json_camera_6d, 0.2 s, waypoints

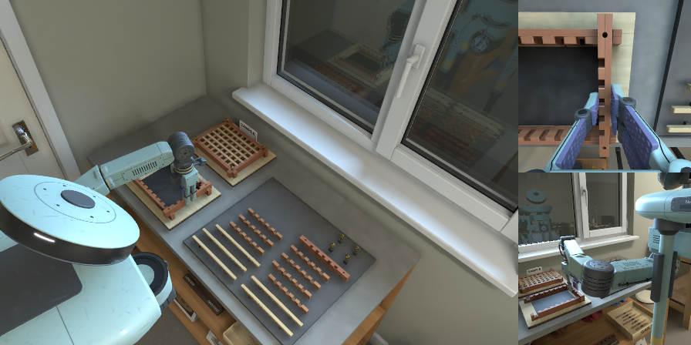R -251 82 1507, -4 67 74, 69 56 -46, 15. Base. Camera 1250, 4 -66 -75
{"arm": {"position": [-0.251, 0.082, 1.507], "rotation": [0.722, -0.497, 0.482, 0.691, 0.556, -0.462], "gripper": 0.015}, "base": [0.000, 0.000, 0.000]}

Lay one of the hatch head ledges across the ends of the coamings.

{"arm": {"position": [-0.251, 0.086, 1.511], "rotation": [0.723, -0.498, 0.479, 0.690, 0.557, -0.462], "gripper": 0.000}, "base": [0.000, 0.000, 0.000]}
